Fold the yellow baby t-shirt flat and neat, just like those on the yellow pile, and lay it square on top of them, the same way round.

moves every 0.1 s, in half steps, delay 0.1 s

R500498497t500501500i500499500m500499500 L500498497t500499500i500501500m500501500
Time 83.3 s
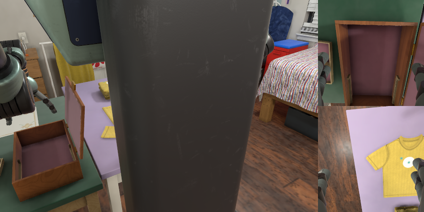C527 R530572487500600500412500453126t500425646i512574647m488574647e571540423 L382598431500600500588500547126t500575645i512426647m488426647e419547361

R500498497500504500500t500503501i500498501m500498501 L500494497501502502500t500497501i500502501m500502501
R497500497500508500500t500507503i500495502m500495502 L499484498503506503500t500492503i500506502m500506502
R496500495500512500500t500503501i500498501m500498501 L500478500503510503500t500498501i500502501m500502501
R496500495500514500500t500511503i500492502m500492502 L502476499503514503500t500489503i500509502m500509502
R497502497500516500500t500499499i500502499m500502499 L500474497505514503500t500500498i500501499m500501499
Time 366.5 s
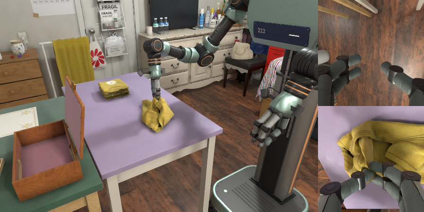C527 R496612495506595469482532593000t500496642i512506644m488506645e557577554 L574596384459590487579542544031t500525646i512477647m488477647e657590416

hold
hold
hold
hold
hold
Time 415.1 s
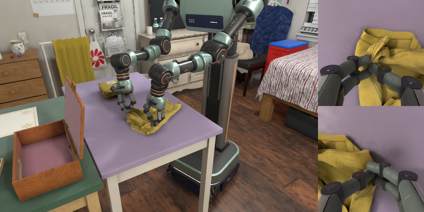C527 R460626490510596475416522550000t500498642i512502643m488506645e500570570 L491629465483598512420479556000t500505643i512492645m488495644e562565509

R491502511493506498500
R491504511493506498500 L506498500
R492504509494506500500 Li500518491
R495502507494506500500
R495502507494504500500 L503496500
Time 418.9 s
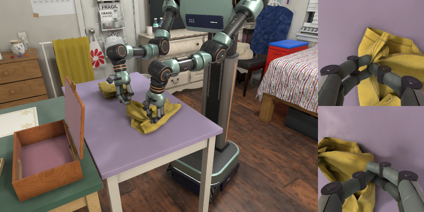C527 R459617491515595472421528555000t500498642i512502643m488506645e498570571 L490626466483598512420479556000t500505643i512492645m488495644e562565510

R501506507498500501500 L504498505498500501500
R501508507495500504500 L502500506
R502510509495502504500 L502502506498498501500
R502510509495502504500 L505502506
R502512511495502504500 L505502506498500501500
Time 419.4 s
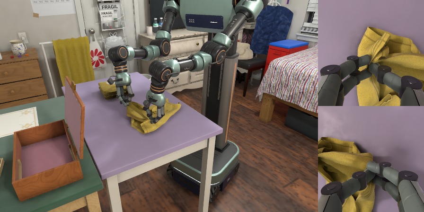C527 R459620493512594470421528555000t500498641i512502643m488506645e500573574 L491626467482598511419479555000t500505643i512492645m488495644e562566512

R500514513495502504500 L505500506497500503500
R502516514494502505500 L505502506
R503514513493502504500 L505502506500500503500
R505514515493502504500 L505502506498500504500
R504516517494502505500 L507502508
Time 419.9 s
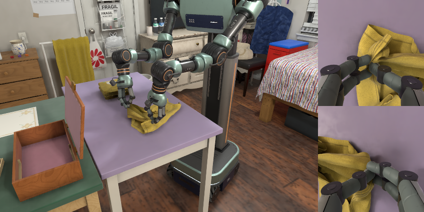C527 R459624496508593464421528555000t500498641i512502643m488506645e504578580 L491627468479597510420478555000t500505643i512492645m488495644e564569515

R504516517494502505500 L505502509498500501500
R506514516494502505500 L504502507498498501500
R507514518494502505500 L504504507498498504500
R507512518493502504500 L505502506
R508510519493502504500 L505500506
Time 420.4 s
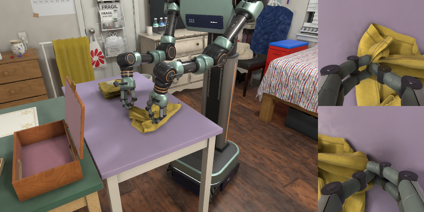C527 R461629500503591458421528554000t500498641i512502643m488506645e509583586 L492629470477597508420477555000t500505643i512492645m488495644e566572517

R507508518495502504500
R506510516497502503500
R507508515
R507506515497500503500
R509504513
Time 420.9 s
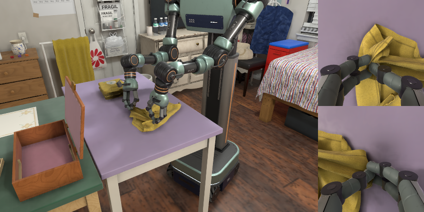C527 R462631504501589455421528554000t500498641i512502643m488506645e513585591 L492629470477597508420476555000t500505643i512493645m488495644e566572518

R506502510
R504502507
hold
hold
hold
R499496498 L502498499
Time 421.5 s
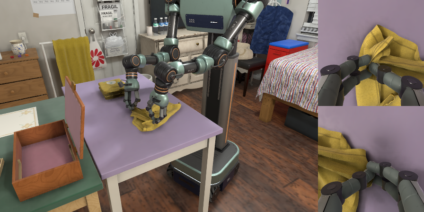C527 R463632505500589455421528554000t500498641i512502643m488506645e514586593 L492629470477597508420476555000t500505643i512493645m488495644e566572518

R497496497 L503498497
R493498495 L502498496i500518491
R493498495 L502498493500500497500
R492496494502500499500 L502500493
R491496492 L502500493
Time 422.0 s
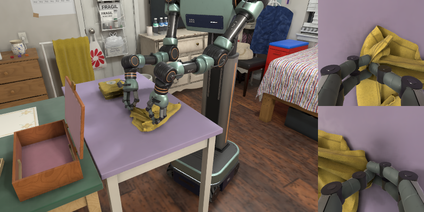C527 R462632504500589455421528554000t500498641i512502643m488506645e512585591 L492629469478597509420477555000t500505643i512493645m488495644e565571516

R491496489502500499500 L500498494502502499500
R491496489 L499498493
R491496489503500500500 L501500492
R490496488 L501500492500500497500
R490496488502498499500 L499498493
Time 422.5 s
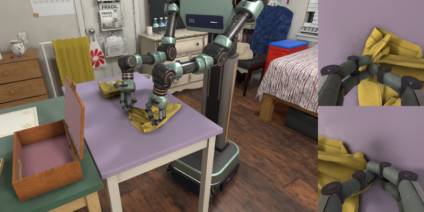C527 R459632501501590457421528555000t500498641i512502643m488506645e508583587 L492629467480597510420478556000t500505643i512493645m488495644e564568513

R490496488 L498498494
R490496488500500500500 L498500494502500499500
R491496487 L498500494
R491496487 L498498494
R492496488 L498498494500500497500
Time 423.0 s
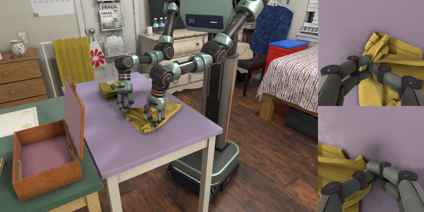C527 R456631497502590457421528554000t500498641i512502643m488506645e504580584 L490630465481598511420478555000t500505643i512493645m488495644e562565510

R494498490 L499498496
R494496490 L499498496
R495496491 L500500497
R496496493 L500498497500500500500
L502498499t500486493i500513494m500511495
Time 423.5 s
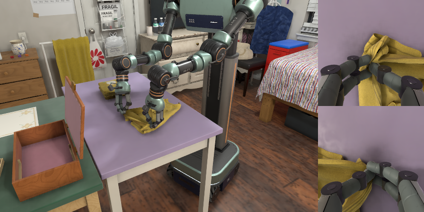C527 R454631493502590457421528554000t500498641i512502643m488506645e502578581 L489630464482598511419479555000t500505643i512493645m488495644e561562507

Lt500498499i500503498m500501499
L506498500t500507502i500496501m500494502
Lt500510503i500493501m500490502
L506498500t500511503i500492502m500490502
Li500494501
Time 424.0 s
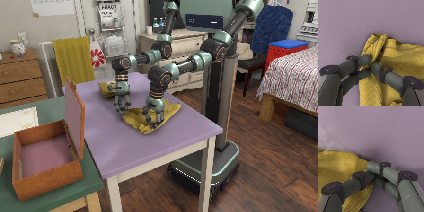C527 R453631493502590457421528555000t500498641i512502643m488506645e502578581 L490630463483598511419479555006t500512645i512489646m488489646e561562507

L504496502t500504500i500496500
Li500498500
hold
Lt500502500i500497500m500497500
L503498500
hold
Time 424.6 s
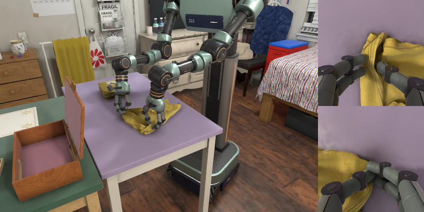C527 R453631493502590457421528555000t500498641i512502643m488506645e502578581 L490630463483598511419479555018t500518645i512483647m488483647e561563507

hold
Lt500503500i500498500m500498500
L503496500i500498500
Lt500502500
hold
Lt500501500i500498500m500498500
L504496502
L503492500498500501500t500502500i500498500
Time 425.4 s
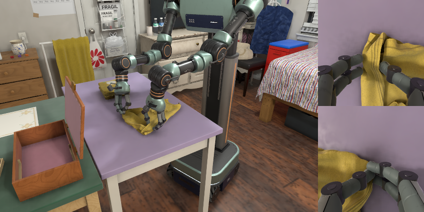C527 R453631493502590457421528555000t500498641i512502643m488506645e502578581 L490630463483598511419479555026t500522646i512479647m488479647e561563507

L503488500
L503482500498500501500i500499500m500498500
L504480502498500501500t500501500i500499500
L503478500497500503500t500501500i500498500
L503478500497498503500i500499500
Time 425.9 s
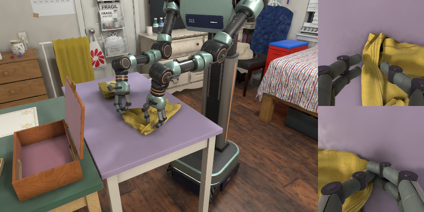C527 R453631493502590457421528555000t500498641i512502643m488506645e502578581 L491626462481598510420479556030t500524646i512477647m488477647e562565509

L501478502496498501500
L500476500494500502500
L499474498494500505500
L500474497494498505500
L500474497494498505500
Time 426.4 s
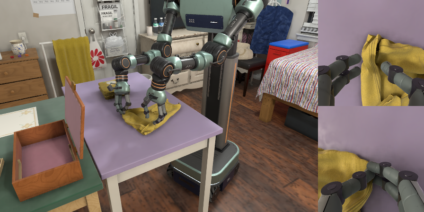C527 R453631493502590457421528555000t500498641i512502643m488506645e502578581 L490620461478597505420479556031t500525646i512476647m488476647e563567512

L497472497493498504500
L496474498493498504500
L499484498
hold
hold
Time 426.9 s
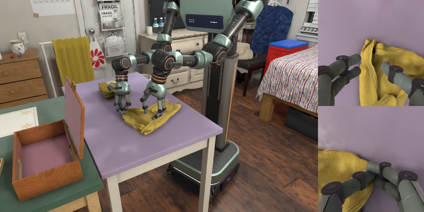C527 R453631493502590457421528555000t500498641i512502643m488506645e502578581 L489615460475597499419480556031t500525646i512476647m488476647e563568513

hold
L500500500
L497502500498500501500t500499500i500501500m500501500
L496506498497500503500
L496510498497502503500
L493510498497502503500t500496499i500503499m500504499
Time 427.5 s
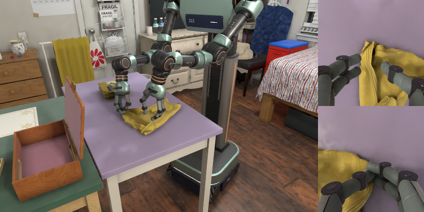C527 R453631493502590457421528555000t500498641i512502643m488506645e502578581 L488616460474597498420480556030t500524646i512477647m488477647e563568513

L493510498497500503500t500499500i500501500m500501500
L493512498495500504500t500496499i500503499m500504499
L493514498495500504500t500499500i500502500m500501500
L492512497495500504500t500496499i500503500m500504499
L493510495495500504500t500499500m500501500
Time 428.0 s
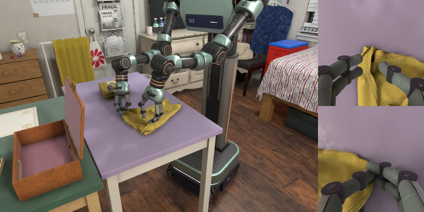C527 R453631493502590457421528555000t500498641i512502643m488506645e502578581 L486620458472596495421479557024t500521645i512480646m488480646e563568514

L495510497t500496499m500503499
L496510498496500501500t500501500i500499500m500499500
L496506498t500498500i500502500m500502500
L497506500498502501500t500502501i500499500m500499501
Lt500497500i500503500m500502500
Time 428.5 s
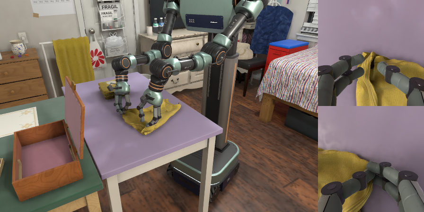C527 R453631493502590457421528555000t500498641i512502643m488506645e502578581 L484623457470595492421480558020t500518645i512481646m488482646e562567513

L501498502498500501500t500501501i500500501m500499501
hold
Li500499500m500499500
hold
L504502502
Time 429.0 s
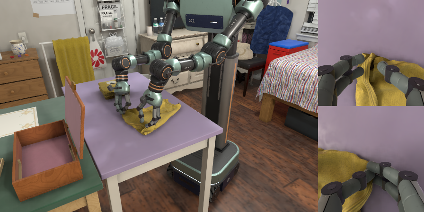C527 R453631493502590457421528555000t500498641i512502643m488506645e502578581 L484623457469595492421480558020t500519646i512482647m488481647e563568514

L506504500500500497500
L507506502
L507506502499500496500
L508510503499500496500
L505510503500500494500
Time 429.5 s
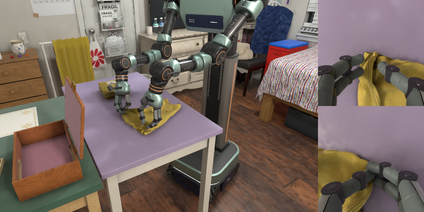C527 R453631493502590457421528555000t500498641i512502643m488506645e502578581 L485626457472596492421482558021t500519646i512481646m488481646e563567513

L505512503500502494500
L503508500
L501510502499500498500
L501508502
L503506503
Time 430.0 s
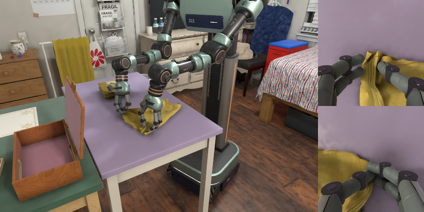C527 R453631493502590457421528555000t500498641i512502643m488506645e502578581 L485629457475597492421485559021t500519646i512481646m488481646e562566513

L503506500
L501506502
L501502502t500499500
Lt500495498i500503499m500503499
L500498503t500490496i500507498m500507498
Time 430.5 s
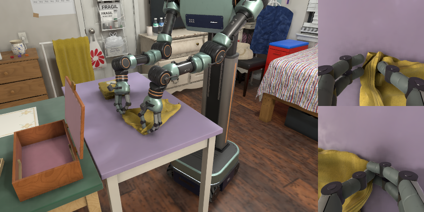C527 R453631493502590457421528555000t500498641i512502643m488506645e502578581 L485631457475597492421485559019t500518645i512482646m488482646e562566512

Lt500482492i500514495m500514495
L498496504t500478489i500518493m500518493
Lt500481490i500516493m500516493
L501496504t500486493i500512495m500513495
L501496504i500512495
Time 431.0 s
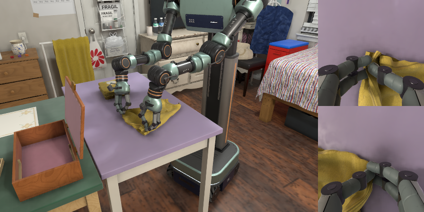C527 R453631493502590457421528555000t500498641i512502643m488506645e502578581 L485631458475597492421485559000t500503640i512493643m488492643e561566513

L498496504
Lt500486493i500513495m500514494
L500498503t500485492
L500498503i500513494
L500496503t500484491i500514493m500515493
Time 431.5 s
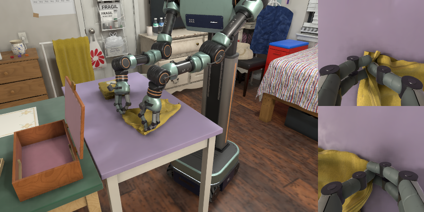C527 R453631493502590457421528555000t500498641i512502643m488506645e502578581 L484631458475596492421485559000t500503641i512493644m488492644e561566513

hold
Lm500516493
L503498503
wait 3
L504496499501500502500
L506494498503500503500
L507494496504500505500
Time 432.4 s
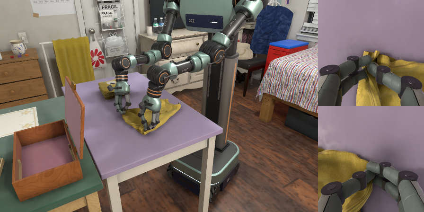C527 R453631493502590457421528555000t500498641i512502643m488506645e502578581 L484630458475596492421484559000t500503641i512493644m488492644e561566513

L509494495504500505500
L509494492505500506500
L511494491504500507500
L512494492504500507500
L512496495505500506500
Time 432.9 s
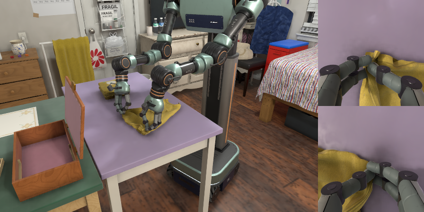C527 R453631493502590457421528555000t500498641i512502643m488506645e502578581 L486629456469595496422477558000t500503641i512493644m488492644e565568511

L512496492507500508500
L512498492505500509500
L512500492505500509500
L512500492505500509500
L513500494503500510500
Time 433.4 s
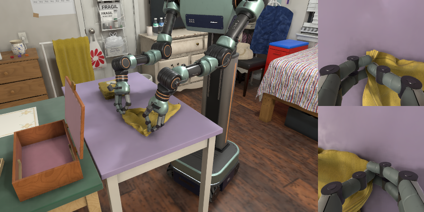C527 R453631493502590457421528555000t500498641i512502643m488506645e502578581 L488629454462593501424468557000t500503641i512493644m488492645e569570508

L513502494503498510500
L512502495505498509500
L510500494504500507500
L512502495504500507500
L509504498502500506500i500515493
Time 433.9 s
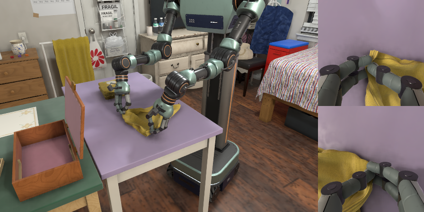C527 R454631493502590457421528555000t500498641i512502643m488506645e502578581 L491630452455589504426460555000t500503641i512493644m488492645e574572507

L509504498502500506500
L506502498
Lm500516492
L501496502501500502500
hold
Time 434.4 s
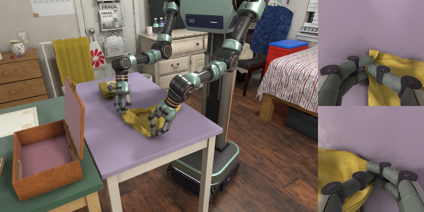C527 R454631493502590457421528555000t500498641i512502643m488506645e502578581 L492631451452587505428457554000t500503641i512494644m488492645e575573506

hold
L501498502
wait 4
L500494503497500497500
L497492505496500495500
L494490508496500495500
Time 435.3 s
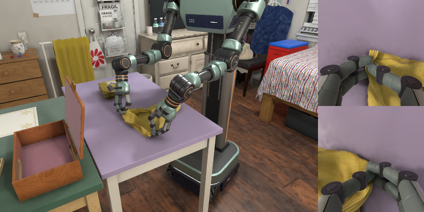C527 R454631493502590457421528555000t500498641i512502643m488506645e502578581 L492631451453588505427458554000t500503641i512494644m488492645e575573507

L495488510496500493500
L494488511495500491500
L491488511495500491500
L489492512494500490500
L488494513494500490500
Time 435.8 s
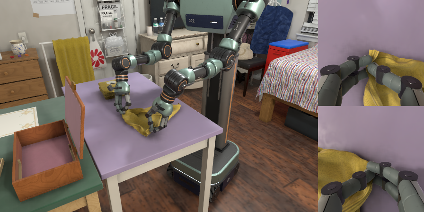C527 R454631493502590457421528555000t500498641i512502643m488506645e502578581 L490628453459591501425466556000t500503641i512494644m488492645e570571509

L486496515494500490500
L486496515494500490500
L486498515495498491500
L485498516495498491500
L485498516494500490500
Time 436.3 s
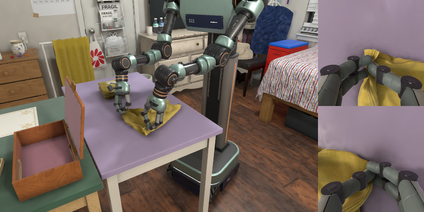C527 R453631493502590457421528555000t500498641i512502643m488506645e502578581 L486628457468595496421476557000t500503641i512494644m488492645e564568512

L485498513495500491500
L488502513496500493500
L489506512496500495500
L491508511497500497500
L492508509497500497500
